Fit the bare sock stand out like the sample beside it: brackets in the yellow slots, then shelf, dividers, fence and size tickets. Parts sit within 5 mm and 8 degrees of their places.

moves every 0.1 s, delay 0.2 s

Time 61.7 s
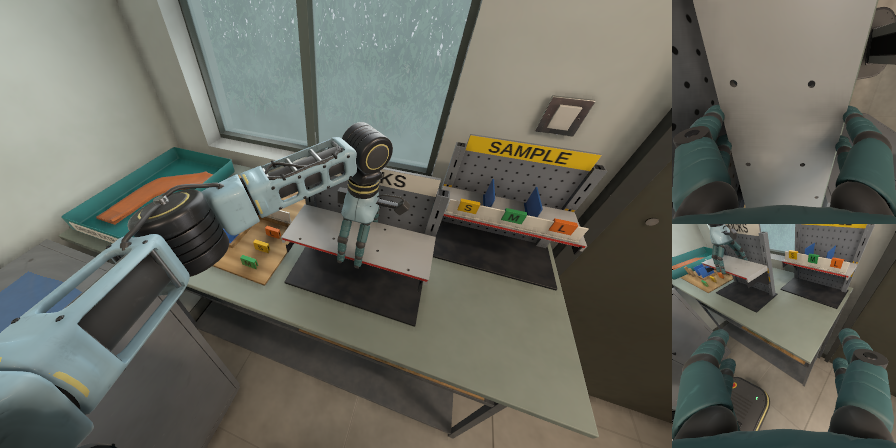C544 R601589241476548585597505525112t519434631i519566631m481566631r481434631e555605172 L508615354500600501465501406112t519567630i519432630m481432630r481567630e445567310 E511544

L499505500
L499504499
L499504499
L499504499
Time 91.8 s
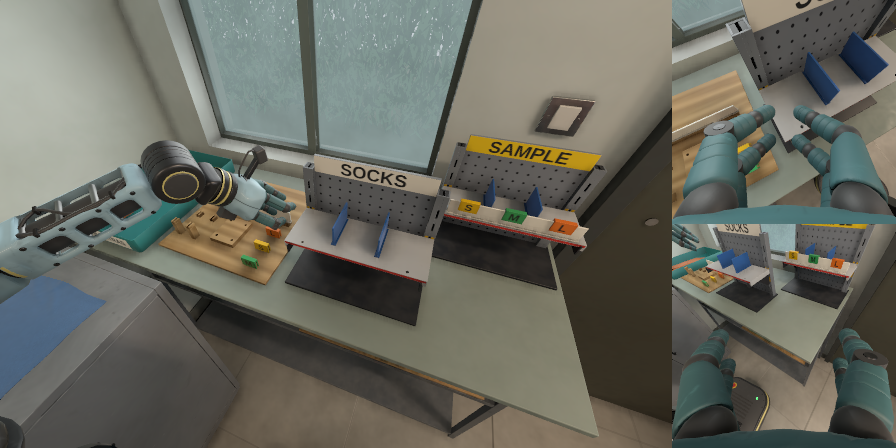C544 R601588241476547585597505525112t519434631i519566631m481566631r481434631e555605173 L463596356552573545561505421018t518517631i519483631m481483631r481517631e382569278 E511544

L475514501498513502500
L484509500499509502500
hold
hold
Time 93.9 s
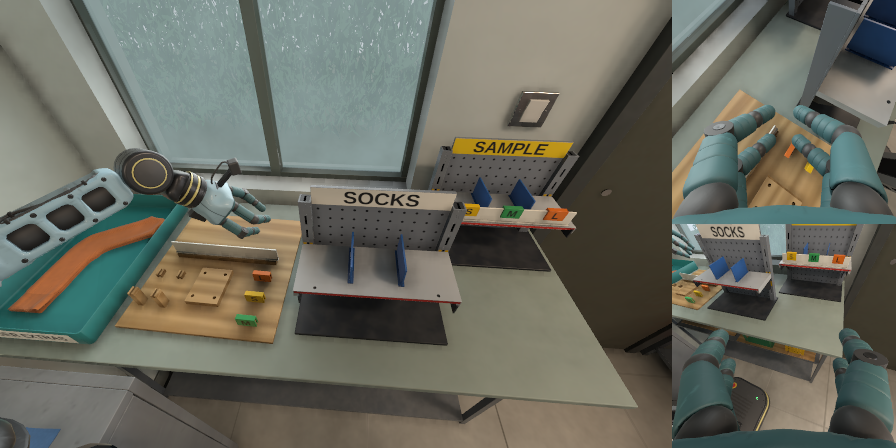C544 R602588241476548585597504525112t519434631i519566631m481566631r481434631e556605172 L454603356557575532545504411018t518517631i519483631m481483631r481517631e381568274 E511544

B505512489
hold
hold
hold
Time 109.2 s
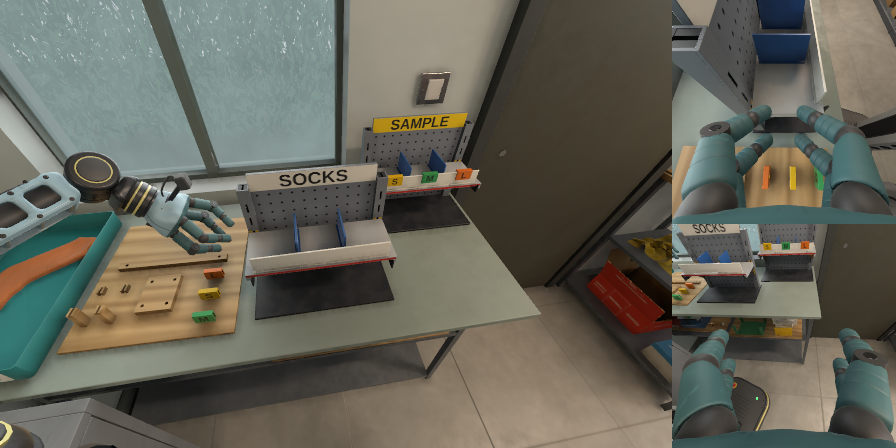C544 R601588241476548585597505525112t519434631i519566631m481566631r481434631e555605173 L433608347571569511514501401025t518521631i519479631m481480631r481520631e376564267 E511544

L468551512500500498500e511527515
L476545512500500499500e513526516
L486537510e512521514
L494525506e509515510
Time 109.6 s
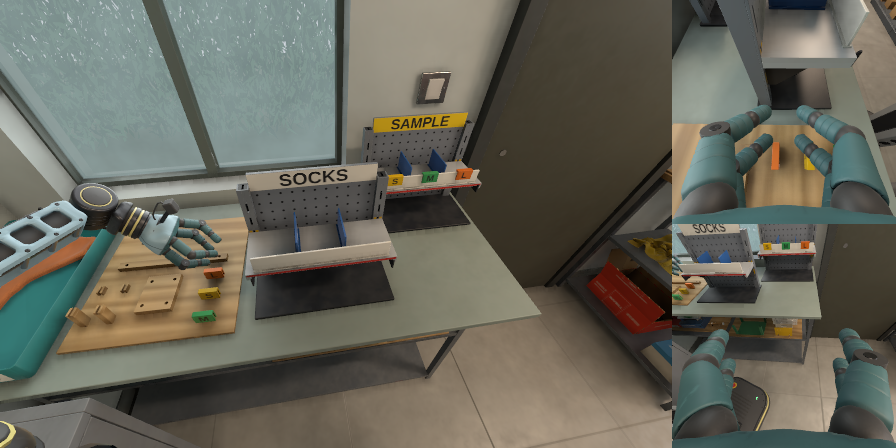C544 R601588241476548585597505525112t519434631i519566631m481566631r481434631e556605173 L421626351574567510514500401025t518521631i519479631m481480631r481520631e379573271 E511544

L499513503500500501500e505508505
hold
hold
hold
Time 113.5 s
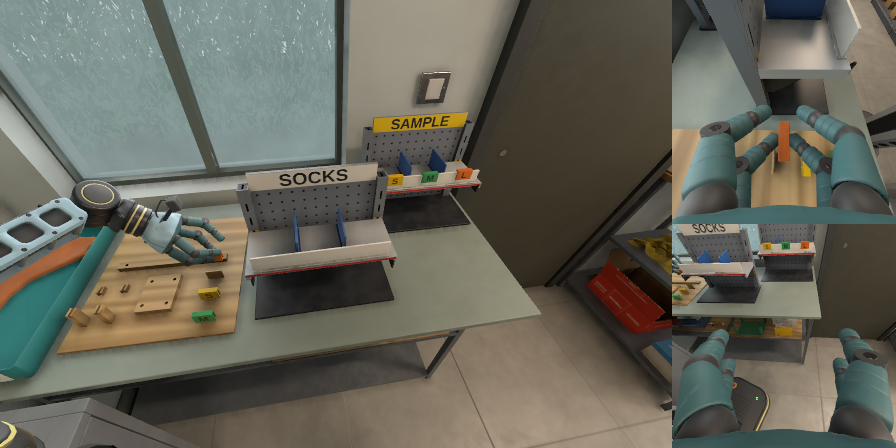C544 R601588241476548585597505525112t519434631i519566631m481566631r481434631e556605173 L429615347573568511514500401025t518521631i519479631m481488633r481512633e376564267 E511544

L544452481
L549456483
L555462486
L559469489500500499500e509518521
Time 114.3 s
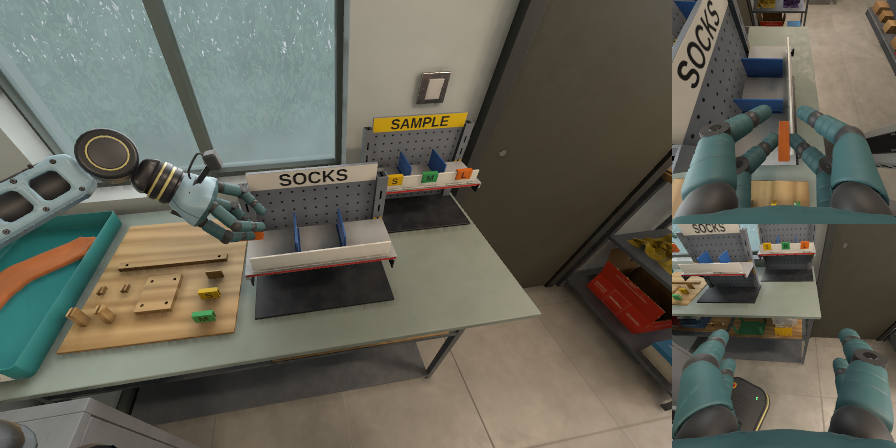C544 R601588241476548585597505525112t519434631i519566631m481566631r481434631e556605173 L464587337573568511515500401025t518521631i519479631m481488633r481512633e379567274 E511544

L568502501
L567505502
L567506503
L566508504501499500500
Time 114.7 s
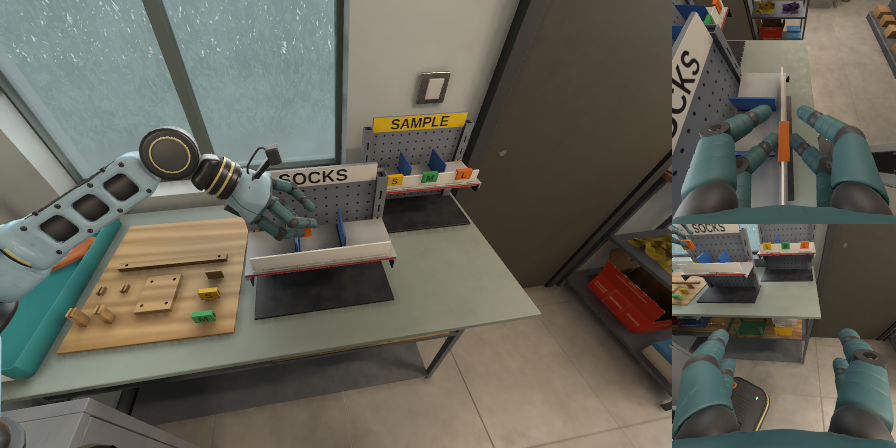C544 R601588241476548585597505525112t519434631i519566631m481566631r481434631e555605173 L487586338573567512515501401025t518521631i519479631m481488633r481512633e392576289 E511544

L560513506
L551519508
L534523510501499499500
L517523510
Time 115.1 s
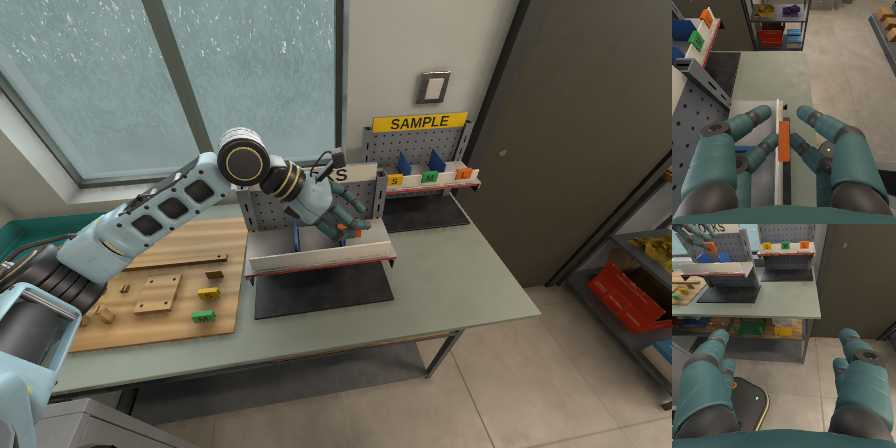C544 R601588241476548585597505525112t519434631i519566631m481566631r481434631e555605172 L509590340573567512516501401025t518521631i519479631m481488633r481512633e408581299 E511544

L504517507
hold
hold
hold
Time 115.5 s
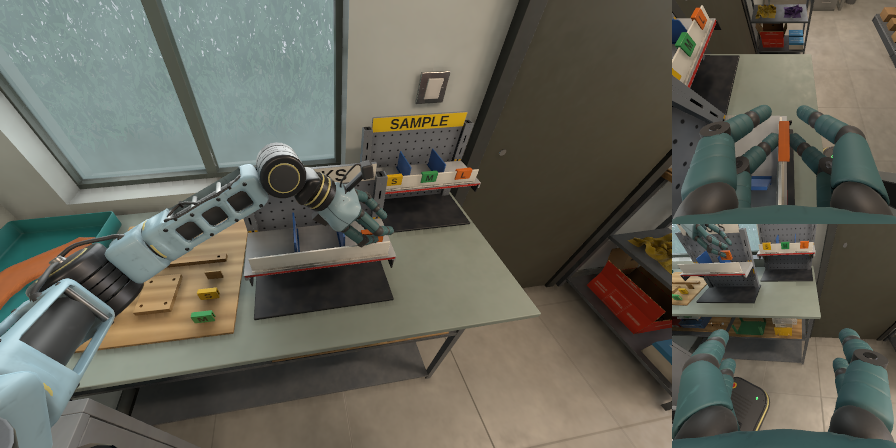C544 R601588241476548585597505525112t519434631i519566631m481566631r481434631e555605172 L516596343573567513516501401025t518521631i519479631m481488633r481512633e412583300 E511544

hold
L500500500
L499502501500500499500
L499504501
L498505501
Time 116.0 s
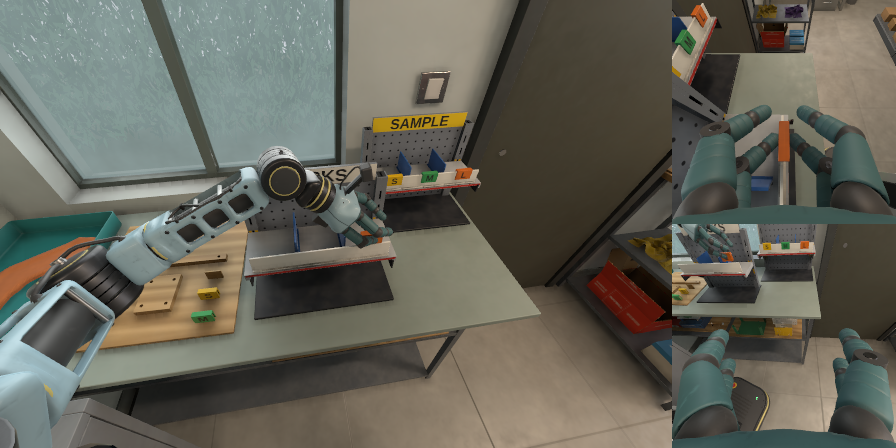C544 R601588241476548585597505525112t519434631i519566631m481566631r481434631e555605172 L516597343573567513517502401025t518521631i519479631m481488633r481512633e412584300 E511544

L499506500
L499506499
L499506499
L499506499
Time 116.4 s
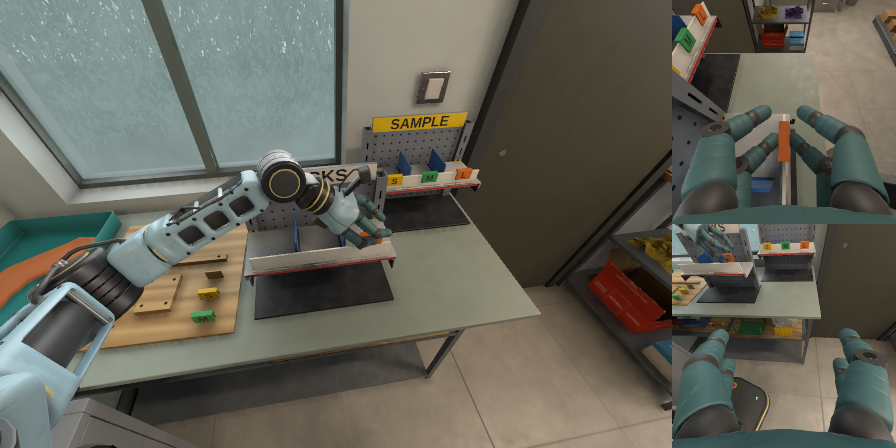C544 R601588241476548585597505525112t519434631i519566631m481566631r481434631e555605172 L516599344574566513517501401025t518521631i519479631m481488633r481512633e412584299 E511544

L499506499
L500506499
L500506499
L500506499
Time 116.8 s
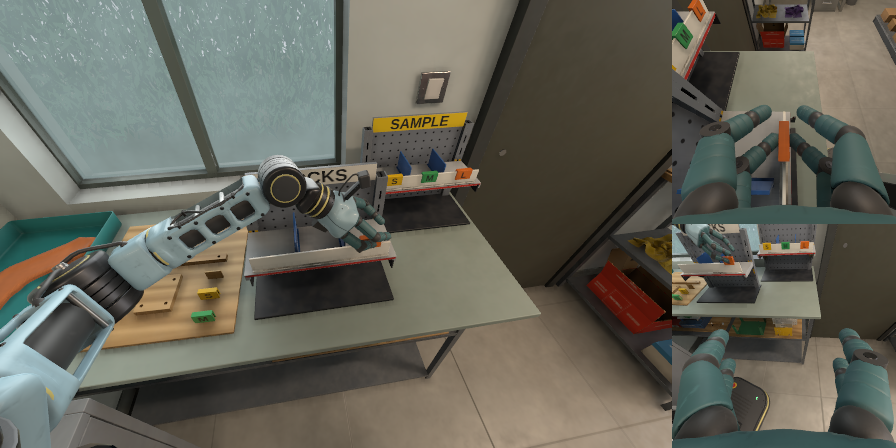C544 R601588241476548585597505525112t519434631i519566631m481566631r481434631e555605172 L515601344574566513517501401025t518521631i519479631m481488633r481512633e411585299 E511544

L499507499
L499507499
L499506499
L499504499
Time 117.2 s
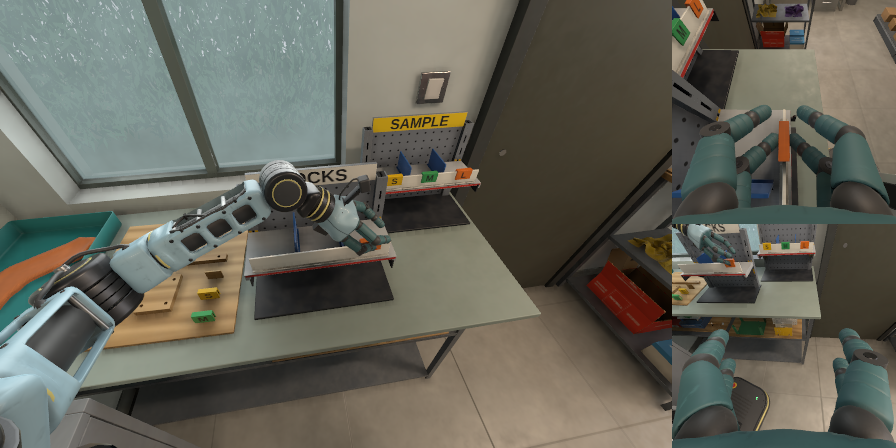C544 R601588241476548585597505525112t519434631i519566631m481566631r481434631e555605172 L516603344574566513516501401025t518521631i519479631m481488633r481512633e411586298 E511544

hold
hold
hold
hold
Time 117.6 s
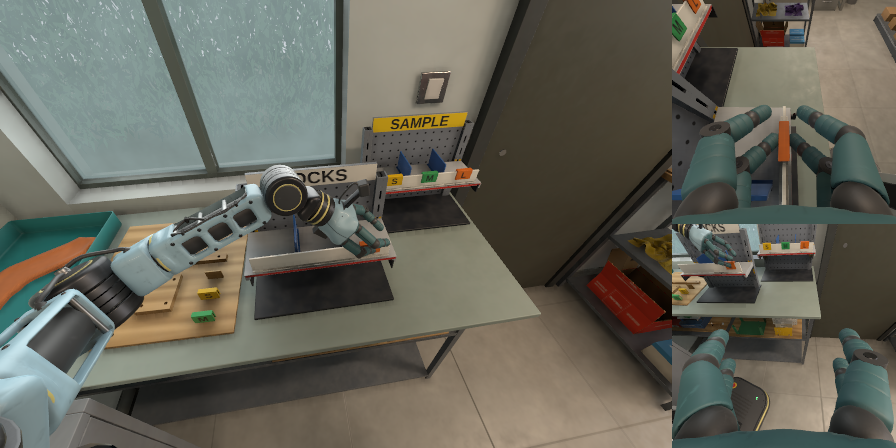C544 R601588241476548585597505525112t519434631i519566631m481566631r481434631e555605173 L515605344574566513517501401025t518521631i519479631m481488633r481512633e411587298 E511544

hold
hold
L499500499
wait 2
Lm500502499r500498499
L499498499m500501500r500501500
L499490498t500502500i500498500m500498500r500502500
L498480497t500504500i500496500m500496500r500503500
L491469493t500501500i500499500e491486502
L480464489t500499500i500502500m500495499r500505499
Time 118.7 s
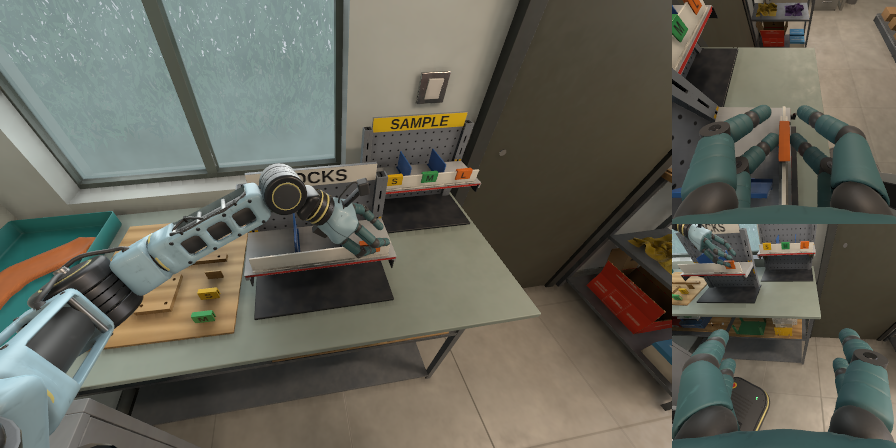C544 R601588241476548585597505525112t519434631i519566631m481566631r481434631e555605172 L515602344574566513517501401029t518523631i519478631m481486633r481514633e411586298 E511544

L464468485t500497500m500493499r500507499
L451476481499501500500m500495499r500505499
L442483480m500497499
L439486479
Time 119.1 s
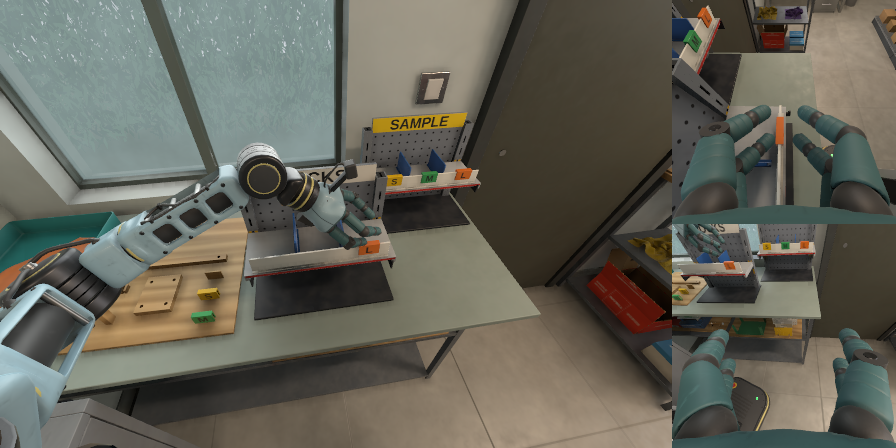C544 R601588241476547585597505525112t519434631i519566631m481566631r481434631e555605173 L505592339574566514517502401025t518521631i519479631m481480632r481520632e402581295 E511544

L438488479m500500499r500500499
L439489478
L438491479499502501500
L438494479
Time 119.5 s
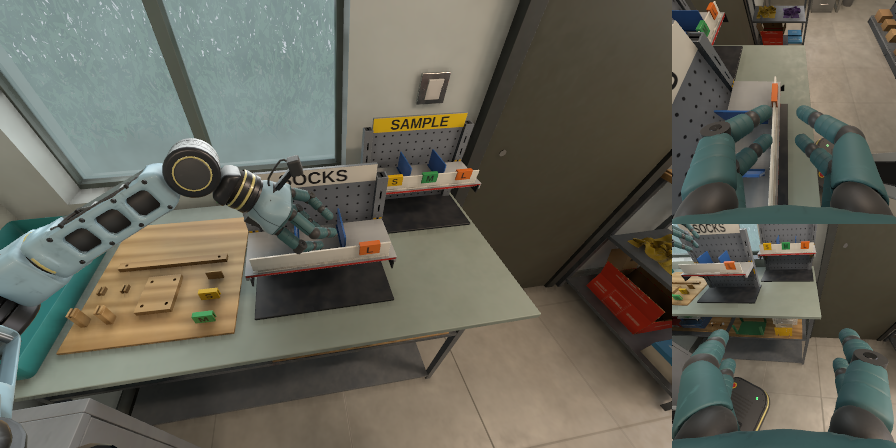C544 R601588241476547585597505525112t519434631i519566631m481566631r481434631e555605173 L484587332574566513517501401025t518520631i519480631m481479631r481521631e385574281 E511544

L438500480
L439507482e479428439
L440516485e491436446
L442523488
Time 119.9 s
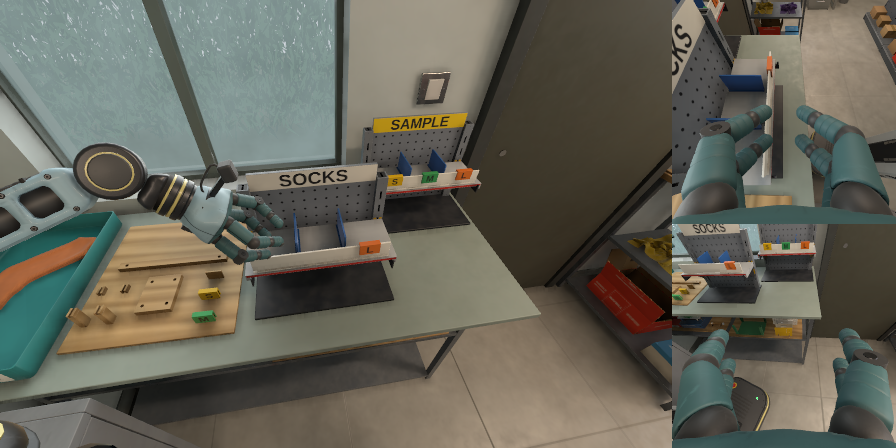C544 R601588241476547585597505525112t519434631i519566631m481566631r481434631e555605173 L463587325574567511515501401024t518520631i519480631m481479631r481521631e373553261 E511544

L446533492499501500500
L450541494
L455548497
L460553498
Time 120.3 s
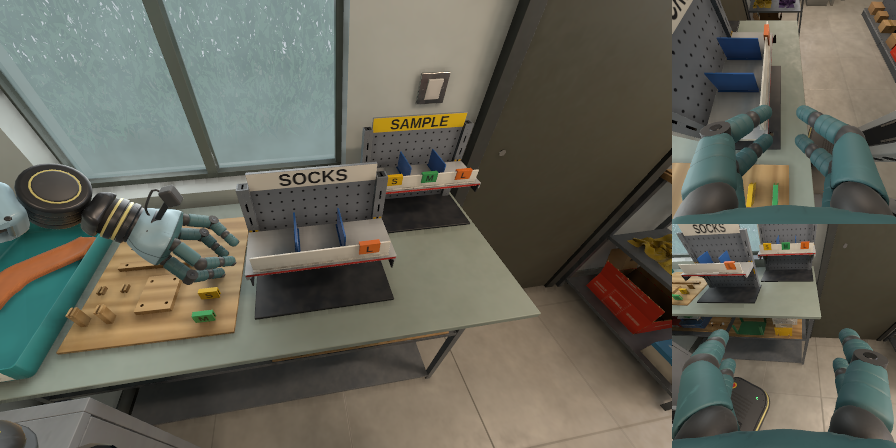C544 R601588241476547585597505525112t519434631i519566631m481566631r481434631e555605173 L444597322574566511514500401024t518520631i519480631m481479631r481521631e373541249 E511544

L464555499
L467555500500500502500
L471553501
L475550503
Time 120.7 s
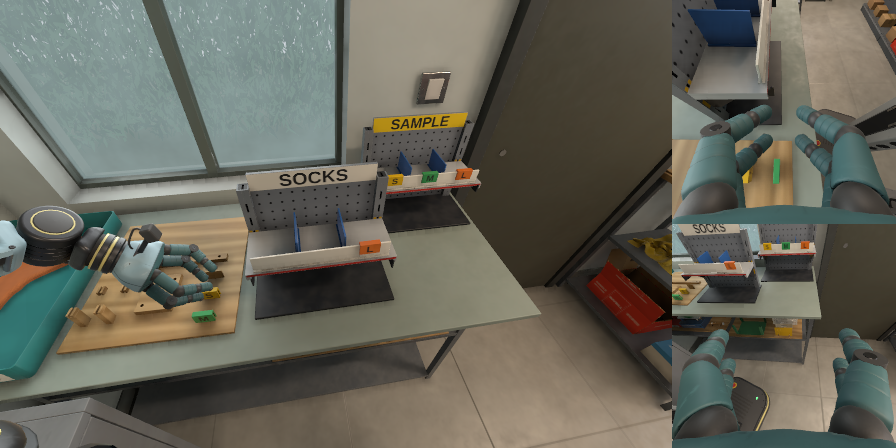C544 R601588241476548585597505525112t519434631i519566631m481566631r481434631e556605173 L431615322575566510514500401024t518520631i519480631m481479631r481521631e372544250 E511544

L483541504
L490530505
L497517503500500501500
hold
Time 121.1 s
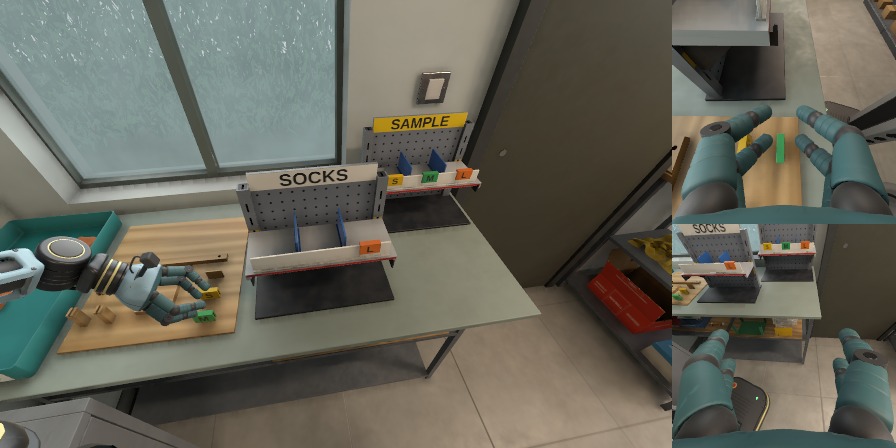C544 R601588241476548585597505525112t519434631i519566631m481566631r481434631e556605173 L424630323574566510513500401024t518520631i519480631m481479631r481521631e372551255 E511544

L501502500
hold
hold
hold
hold
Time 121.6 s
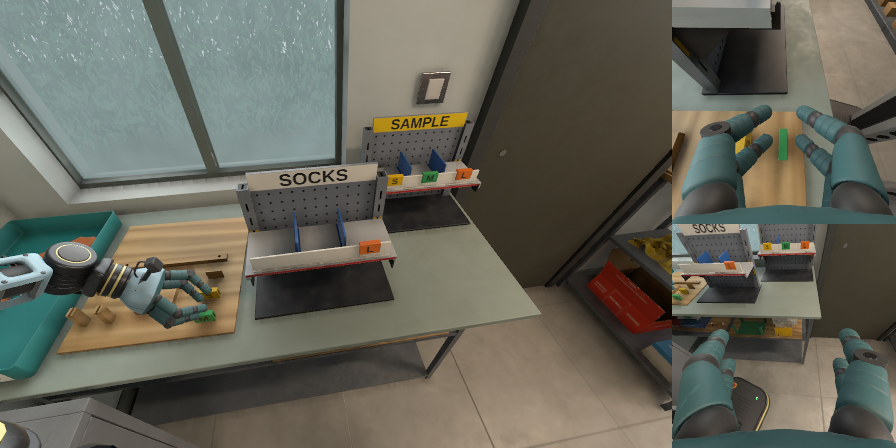C544 R601588241476548585597505525112t519434631i519566631m481566631r481434631e556605173 L423632323574567510513500401024t518520631i519480631m481479631r481521631e372552256 E511544

L501499500
L502499500
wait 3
L500506500
L500512500
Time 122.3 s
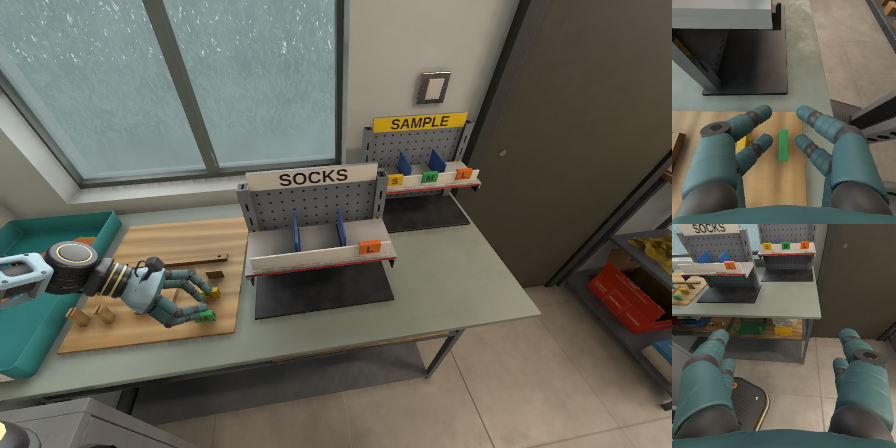C544 R601588241476548585597505525112t519434631i519566631m481566631r481434631e556605173 L424632323574567510513500401024t518520631i519480631m481479631r481521631e372552256 E511544

L501518500
L501520500
L501519500
L500516499
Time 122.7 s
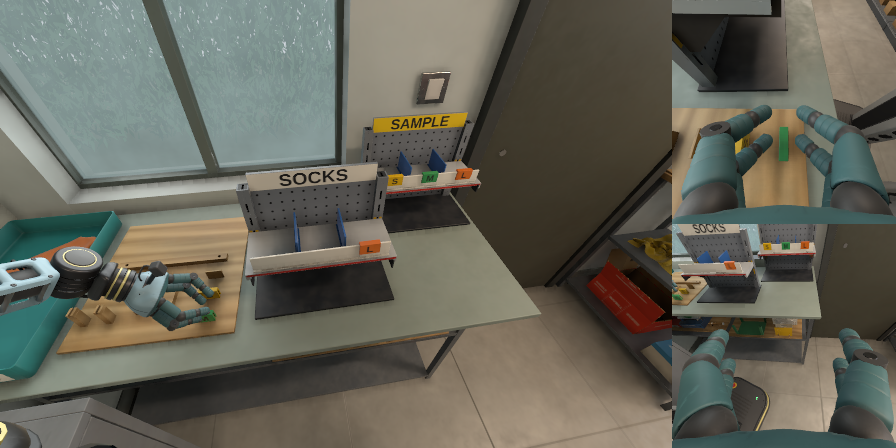C544 R601588241476548585597505525112t519434631i519566631m481566631r481434631e556605173 L424638324574567510513500401024t518520631i519480631m481479631r481521631e373555258 E511544

L501510499
hold
hold
hold
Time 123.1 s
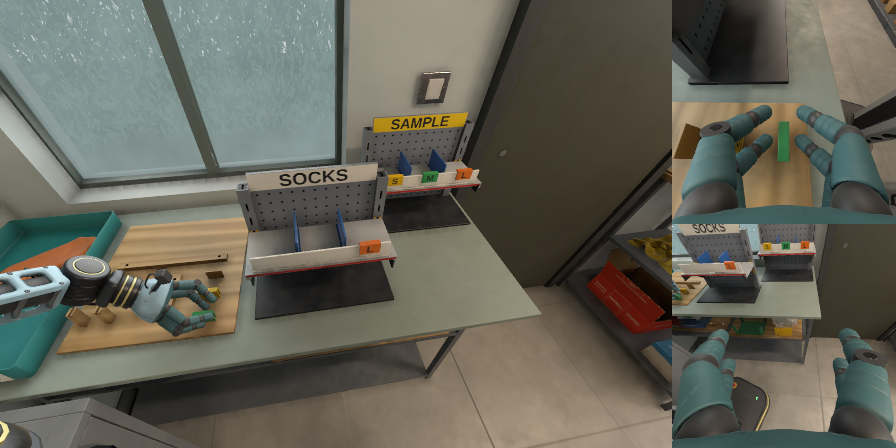C544 R601588241476548585597505525112t519434631i519566631m481566631r481434631e556605173 L424642323574567510513500401024t518520631i519480631m481479631r481521631e373557259 E511544

Lm500507500r500493500
L500499500m500505501r500495501
Lm500505501r500495501
Lm500506500r500494500
Lm500507500r500493500
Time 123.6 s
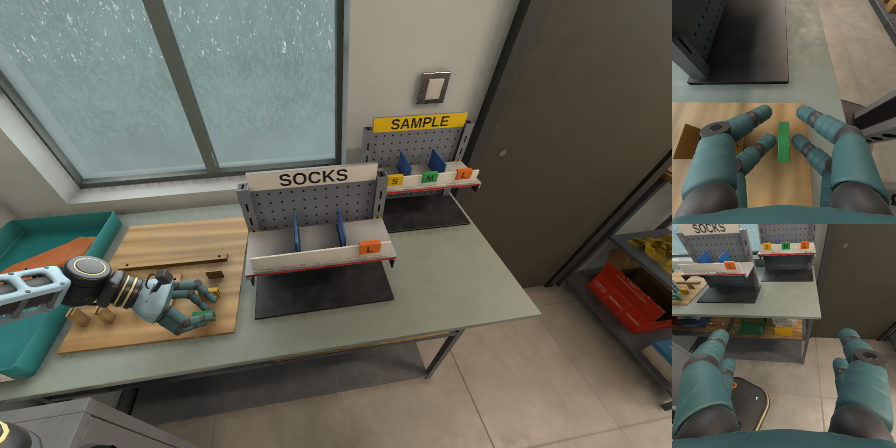C544 R601588241476548585597505525112t519434631i519566631m481566631r481434631e556605173 L424642323574567510513500401024t518520631i519480631m481484632r481516632e373557259 E511544

Lm500506499r500494499
Lm500508499r500492499
Lm500509498r500491498
Lm500509498r500490498
Lm500511496r500488496
Lm500513495r500487495
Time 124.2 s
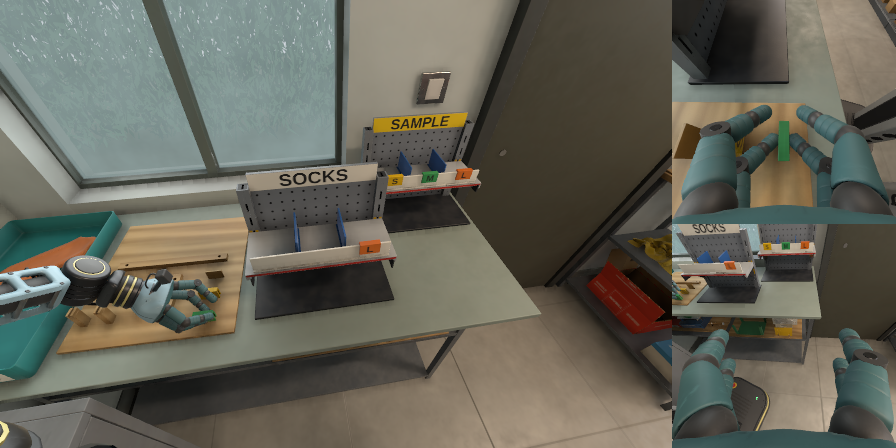C544 R601588241476548585597505525112t519434631i519566631m481566631r481434631e555605173 L424642324574567510513500401024t518520631i519480631m481488633r481512633e373557259 E511544

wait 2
L501490500
L501479500
L504462500
L508451501
L515442502
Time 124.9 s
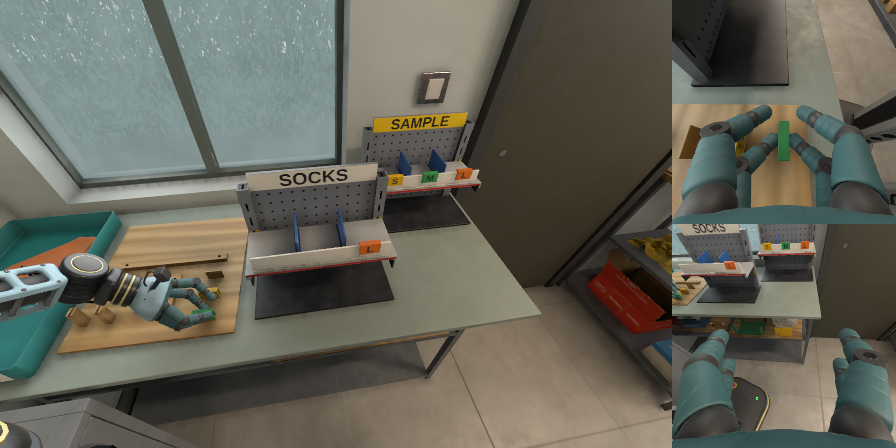C544 R601588241476548585597505525112t519434631i519566631m481566631r481434631e556605173 L424638323574567510514500401024t518520631i519480631m481488633r481511633e373554257 E511544

L520440503
L524439503
L527439504
L530440505
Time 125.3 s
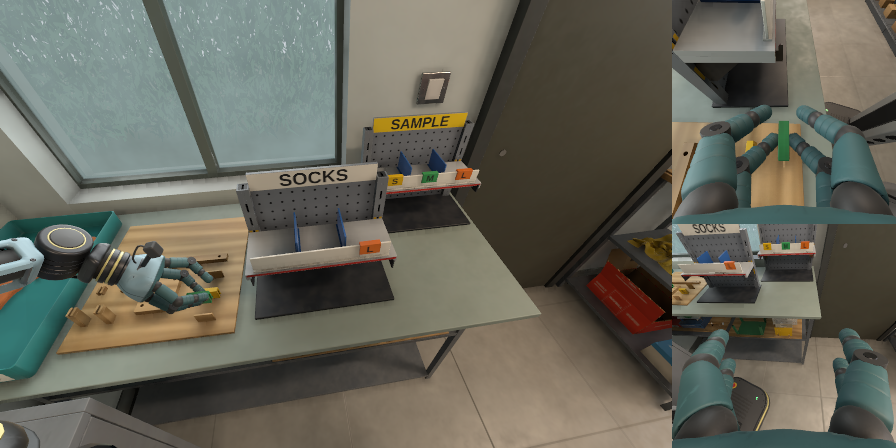C544 R601588241476548585597505525112t519434631i519566631m481566631r481434631e555605173 L429618324573567510514500401024t518520631i519480631m481488633r481511633e372546252 E511544

L534442506
L540448507
L547455508501499499500
L555467509
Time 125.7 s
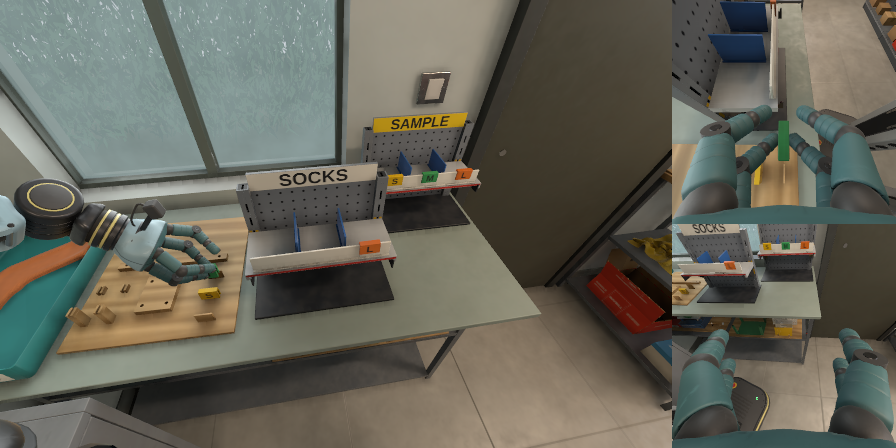C544 R601588241476548585597505525112t519434631i519566631m481566631r481434631e555605173 L439597326573568510514500401024t518520631i519480631m481488633r481511633e372544252 E511544

L561477510
L564489511
L566498512501499499500
L566505512501498499500
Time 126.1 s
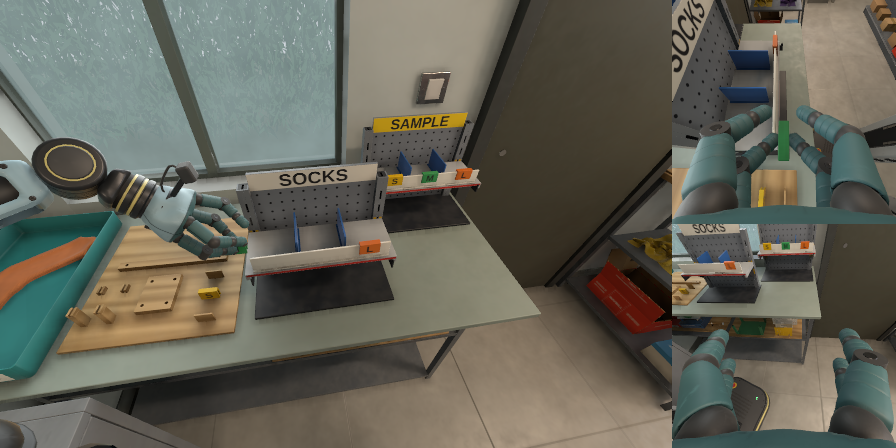C544 R601588241476548585597505525112t519434631i519566631m481566631r481434631e555605173 L458586330573568511514501401024t518520631i519480631m481488633r481511633e374557264 E511544

L565509512
L559515513
L550521514
L533524514501499500500
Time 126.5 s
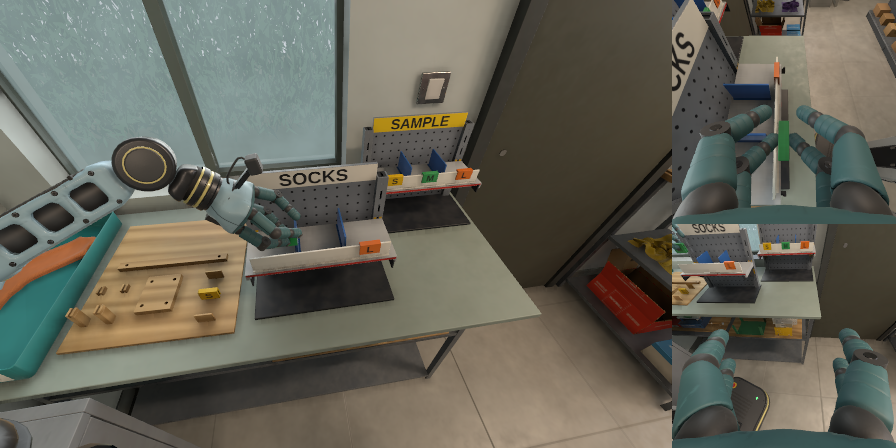C544 R601588241476548585597505525112t519434631i519566631m481566631r481434631e555605172 L480588334573567512516501401024t518520631i519480631m481488633r481511633e386574282 E511544

L517524512
L506517507
hold
hold
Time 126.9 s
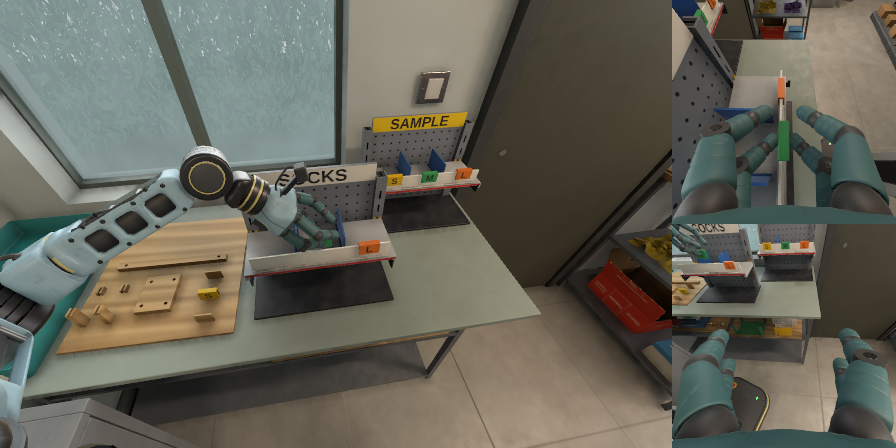C544 R601588241476548585597505525112t519434631i519566631m481566631r481434631e555605172 L491596339573567513516501401024t518520631i519480631m481488633r481511633e392579287 E511544

hold
hold
hold
hold
hold
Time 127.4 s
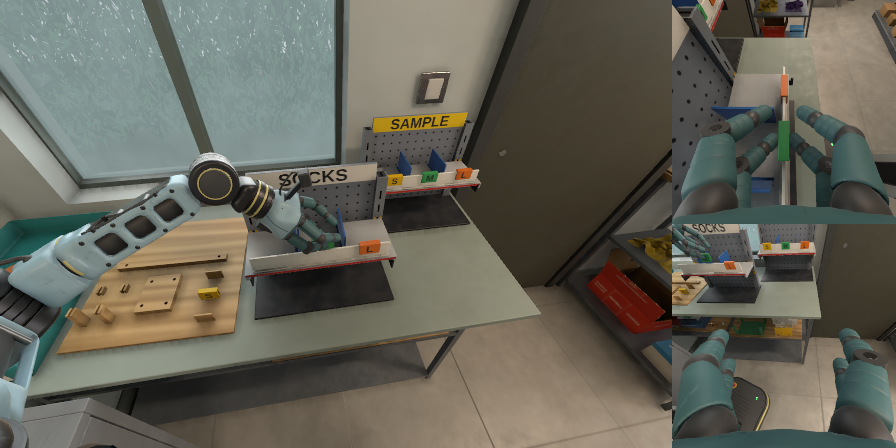C544 R601588241476548585597505525112t519434631i519566631m481566631r481434631e555605173 L491597340573567513517502401024t518520631i519480631m481488633r481511633e392580287 E511544

L499500498
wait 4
L499501500500500499500
L498504500500500498500
L498506499
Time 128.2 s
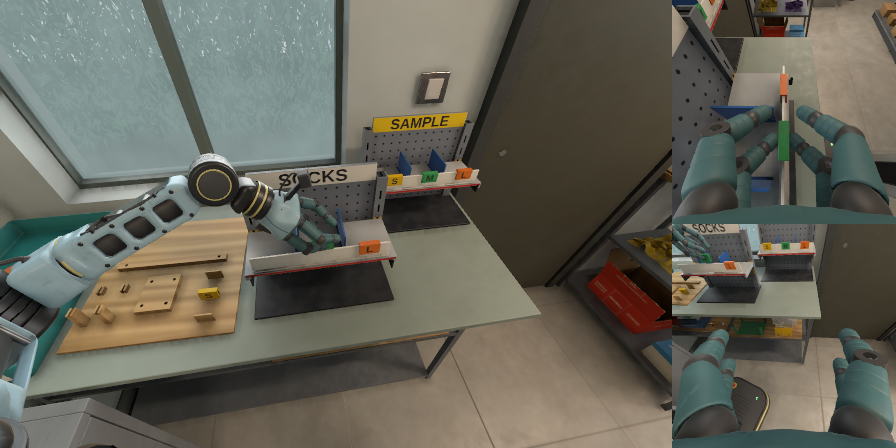C544 R601588241476548585597505525112t519434631i519566631m481566631r481434631e555605173 L491597339573567513517502401024t518520631i519480631m481488633r481511633e392580287 E511544

L499506499
L500506499e498498499
L500506499
L500506500
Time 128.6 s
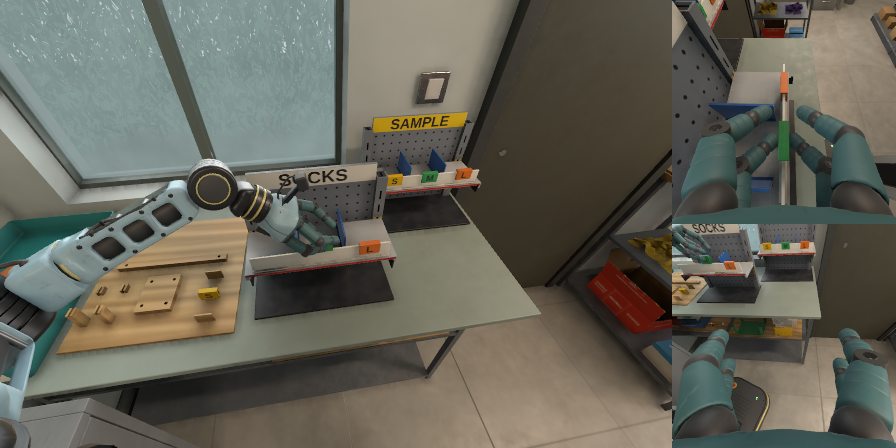C544 R601588241476548585597505525112t519434631i519566631m481566631r481434631e555605173 L491599339574566513517501401024t518520631i519480631m481488633r481511633e391580286 E511544

L499506499
L499506499
L500506499
L500506500
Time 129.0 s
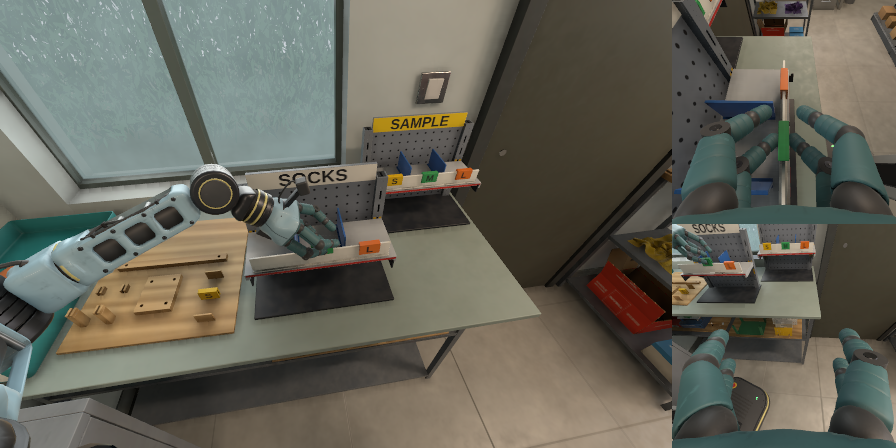C544 R601588241476548585597505525112t519434631i519566631m481566631r481434631e555605173 L491601339574566513516501401024t518520631i519480631m481488633r481511633e391580286 E511544

L500506500
L500506499
L500506499
hold
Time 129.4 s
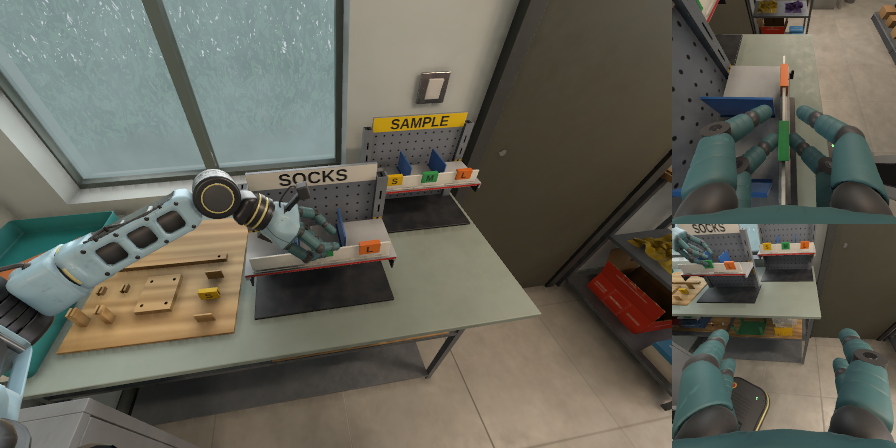C544 R601588241476548585597505525112t519434631i519566631m481566631r481434631e555605173 L491604340574566513517501401024t518520631i519480631m481488633r481511633e391581285 E511544

hold
hold
Lm500502499r500498499
L500499499m500501500r500499500
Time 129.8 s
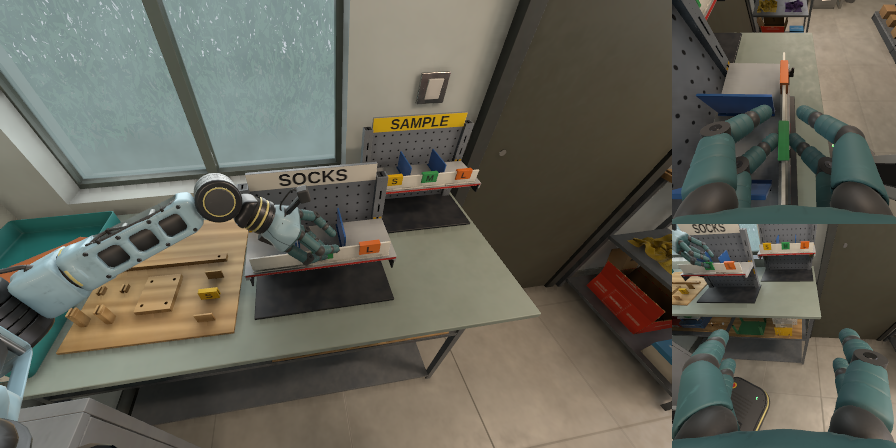C544 R601588241476548585597505525112t519434631i519566631m481566631r481434631e555605173 L491605340574566513517501401024t518520631i519480631m481488633r481512633e391581285 E511544

L500491498t500502500i500498500m500498500r500502500
L498480497t500505500i500495500m500496500r500504500
L490468496t500502500i500498500
L479463496t500499500i500502500m500497499r500503499
L463466496499501500500t500497500i500503500m500493499r500508499
